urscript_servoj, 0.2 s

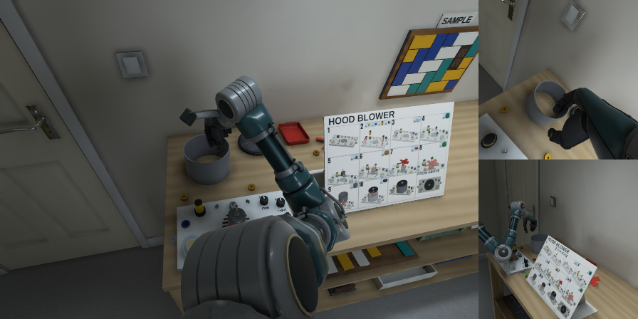R joints -34 36 82 127 46 -103 23, 184 -575 1072, 2 1 -100, 54 -84 1, 32, tips 15 23 124, 23 70 126, 6 71 125, -10 40 66, -22 39 60. Torso joints 761. Base. Head -83 43. Camera 59 -88 1488, 9 -73 -68, -99 -12 0
servoj([-0.5912, 0.6229, 1.4344, 2.2149, 0.8008, -1.7912, 0.3974])
rq_move(169)
set_thumb([0.015, 0.023, 0.124])
set_index([0.023, 0.070, 0.126])
set_middle([0.006, 0.071, 0.125])
set_ring([-0.010, 0.040, 0.066])
set_little([-0.022, 0.039, 0.060])
set_torso([0.761])
set_base([0.000, 0.000, 0.0000])
set_head([-1.4487, 0.7471])

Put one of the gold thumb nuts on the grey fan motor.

servoj([-0.5997, 0.5949, 1.4395, 2.2079, 0.6998, -1.8096, 0.4790])
set_middle([0.006, 0.070, 0.126])
set_little([-0.021, 0.039, 0.059])
set_base([0.000, 0.000, -0.0001])
set_head([-1.4475, 0.7469])
